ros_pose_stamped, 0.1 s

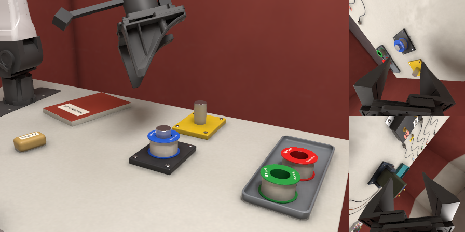R 284 -324 119, 83 19 -52, 23 74 64, 75. L 394 233 113, 46 -25 -85, -51 71 -48, 75. Camera 674 -271 271, -36 86 -37, 92 39 1
right_pose: {position: {x: 0.2837, y: -0.3244, z: 0.1192}, orientation: {x: 0.266, y: 0.831, z: 0.248, w: 0.421}}
right_gripper: {position: 0.0750}
left_pose: {position: {x: 0.3938, y: 0.2333, z: 0.1134}, orientation: {x: -0.321, y: 0.907, z: -0.201, w: 0.182}}
left_gripper: {position: 0.0750}

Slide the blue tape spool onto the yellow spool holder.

left_pose: {position: {x: 0.4071, y: 0.2264, z: 0.1117}, orientation: {x: -0.265, y: 0.933, z: -0.167, w: 0.178}}
